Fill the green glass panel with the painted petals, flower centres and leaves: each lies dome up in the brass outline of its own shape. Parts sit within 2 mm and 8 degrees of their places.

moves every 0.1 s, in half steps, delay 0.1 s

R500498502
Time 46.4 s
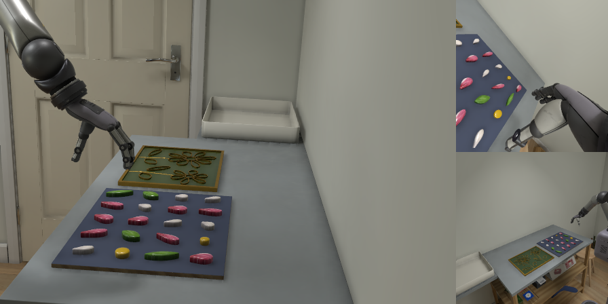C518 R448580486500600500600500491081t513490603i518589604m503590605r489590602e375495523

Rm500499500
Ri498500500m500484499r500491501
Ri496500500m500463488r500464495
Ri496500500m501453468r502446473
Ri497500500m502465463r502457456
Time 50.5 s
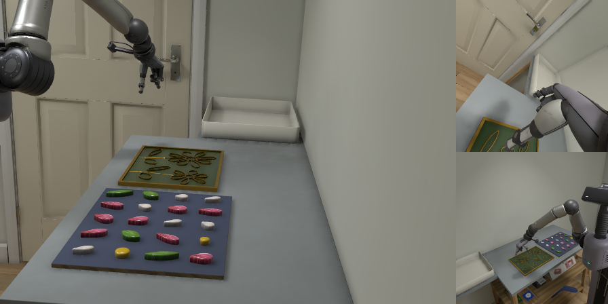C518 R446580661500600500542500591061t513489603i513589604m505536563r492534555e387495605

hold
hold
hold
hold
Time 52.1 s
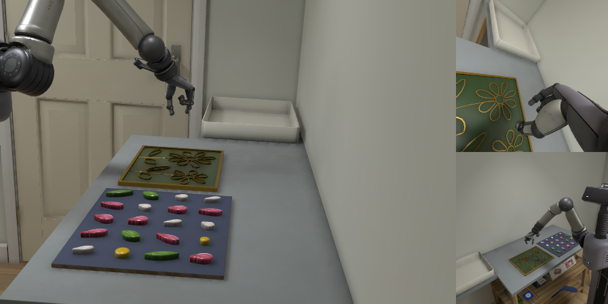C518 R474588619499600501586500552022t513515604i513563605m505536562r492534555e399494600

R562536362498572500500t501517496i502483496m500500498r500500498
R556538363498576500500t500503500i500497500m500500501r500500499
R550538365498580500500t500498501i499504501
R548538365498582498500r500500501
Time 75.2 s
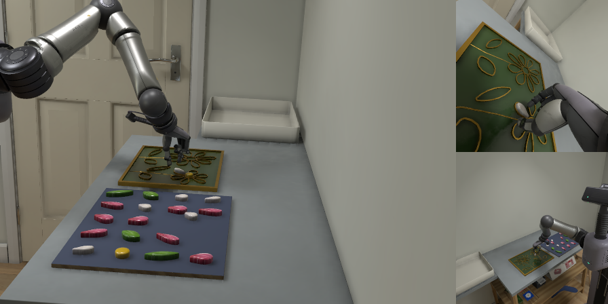C518 R470618602500600500560500580016t512519605i513559605m506537558r492534554e421523621

R422494386500426500500
R412498373500418500500m500500502
R408500371500416500500m500500501
R414504375500420500500
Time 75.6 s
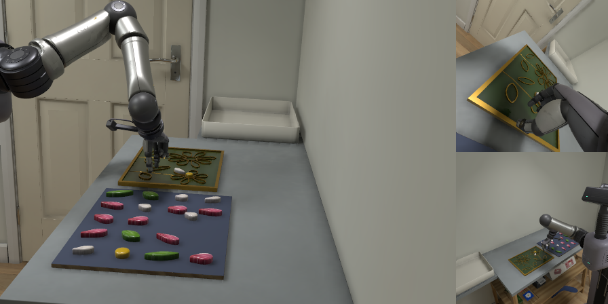C518 R457616582500600500520500598018t512518605i513560605m505536562r492534555e431526613

R422508388500426500500
R438512410500440502500
R451516432500456502500
R471516458500472502500
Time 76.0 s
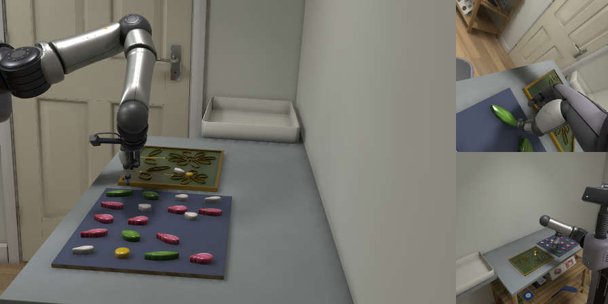C518 R444618564500600500479500598017t512518605i513560605m505536562r492534555e442533603

R484512480
R493508493498494500500
hold
R498500500
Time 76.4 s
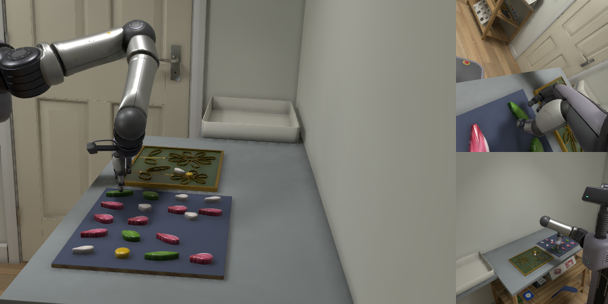C518 R441620560500600500470500595017t512518605i513560605m505536562r492534555e445537599

hold
hold
R500506502t500504499i500498499
R500516502500498500500t501509498i501493499m500500499r500500499
R500520502t500503500i500499500m500501500r500499500
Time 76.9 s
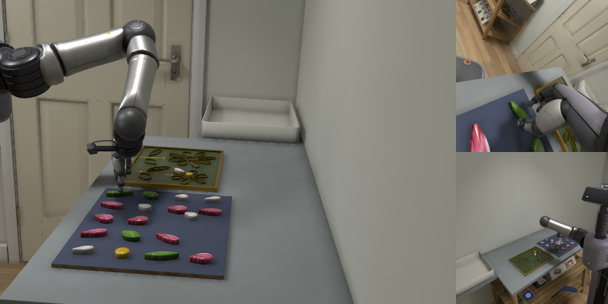C518 R441621560500600500470500595015t513520604i513559605m505536562r492534555e445537599

R500520502t500504499i500496499m500500499r500500499
R498514502t500496501i499502501m500500501r500500501
R498508502t500502501i499499501
Rt500502501i500498501
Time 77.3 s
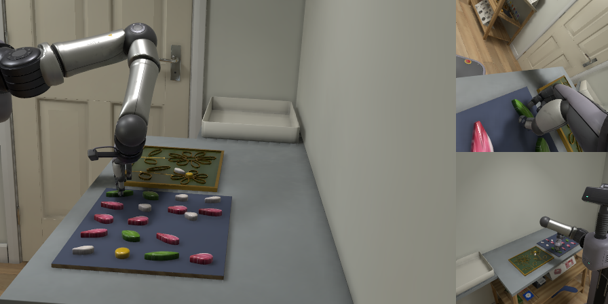C518 R441624560500600500469500595011t513523604i513557605m505536562r492534555e446538598

Rt500505500i500495500
Rt500504500i501494500
R498500500t500505499i500495499
Rt500509497i501492497m500500498r500500498
R498498500t501512496i502489496m500500497
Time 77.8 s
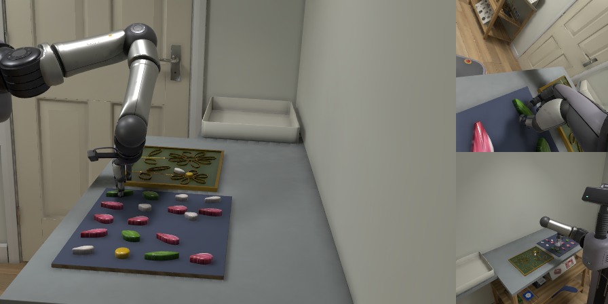C518 R441625560500600500469500595006t513526605i513554606m505536562r492534556e446538598

R500484502i502489496r500500497
R499468508500498500500m500500497
R501460524500494500500m500500497r500500498
R503462547500488500500r500500498
